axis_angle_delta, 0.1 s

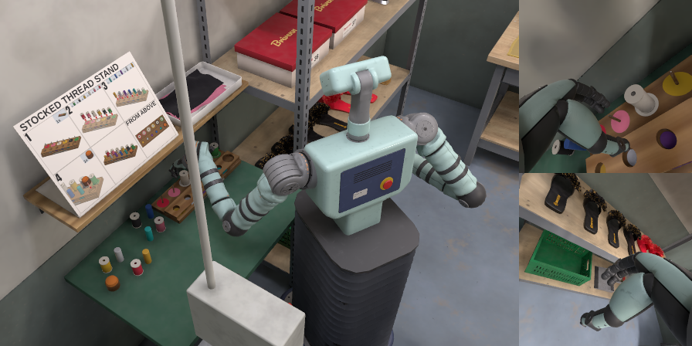R 223 -300 9, 0 0 -100, 100 1 0, 55, tips 13 5 105, 18 73 105, 3 73 106. L 483 434 106, 0 -1 -100, -77 -64 0, 52, tips 13 -7 105, 18 -71 106, 4 -71 105. Base. Camera -938 770 1544, 64 -30 -71, -44 -90 -2

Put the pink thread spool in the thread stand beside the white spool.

right position: 0.0 0.0 0.0; gripper: 5.6; thumb: 0.0 0.0 0.0; index: 0.0 0.1 0.0; middle: 0.0 0.0 0.0
left position: -2.8 3.5 -0.2; rotation: 0.03 0.08 1.00 6.3; gripper: 5.2; thumb: 0.0 0.1 0.0; index: 0.0 0.0 0.0; middle: 0.0 0.0 0.0
base: 0.0 0.0 0.0
